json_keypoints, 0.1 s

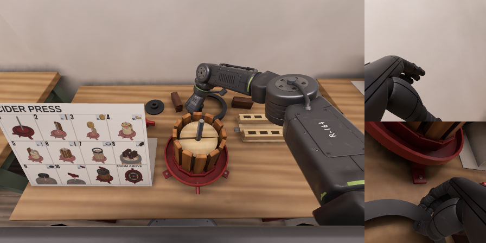R 560 -67 23, 17 -17 -97, -69 69 -24, 12, tips 13 28 104, 20 53 105, 5 53 105, -8 34 51, -18 34 45. L 451 405 419, 55 -27 -79, -71 34 -62, 81, tips 13 10 103, 18 -89 104, 3 -90 105, -11 -90 102, -24 -88 86. Base. Head 0 54. Camera 126 2 584, 58 0 -82, 0 -100 0
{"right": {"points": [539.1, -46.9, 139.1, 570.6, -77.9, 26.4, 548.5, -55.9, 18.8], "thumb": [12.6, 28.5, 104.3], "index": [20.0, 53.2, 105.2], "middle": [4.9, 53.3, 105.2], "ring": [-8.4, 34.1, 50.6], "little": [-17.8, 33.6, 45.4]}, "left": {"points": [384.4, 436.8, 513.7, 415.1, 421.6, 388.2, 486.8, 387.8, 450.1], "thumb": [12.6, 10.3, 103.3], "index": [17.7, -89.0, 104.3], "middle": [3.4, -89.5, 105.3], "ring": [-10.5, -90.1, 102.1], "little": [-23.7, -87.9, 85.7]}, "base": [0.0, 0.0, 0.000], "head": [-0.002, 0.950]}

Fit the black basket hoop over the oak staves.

{"right": {"points": [537.8, -45.4, 177.1, 564.9, -73.8, 63.3, 551.7, -59.6, 58.4], "thumb": [14.5, 48.9, 96.0], "index": [18.5, 42.9, 102.0], "middle": [4.4, 43.4, 101.4], "ring": [-8.5, 34.1, 48.9], "little": [-17.8, 33.5, 43.7]}, "left": {"points": [384.3, 436.8, 513.7, 415.0, 421.7, 388.2, 486.6, 387.8, 450.1]}, "base": [0.1, 0.0, 0.000]}
